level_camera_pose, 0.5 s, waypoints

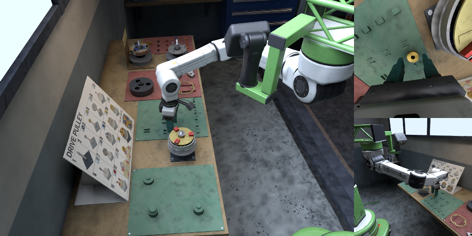R -57 873 896, 0 100 0, -21 0 -98, 48. Base. Camera 914, -3 68 73, 100 4 0
R486718474500600500479500402048 B500500500

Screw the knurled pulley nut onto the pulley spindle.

R486721474
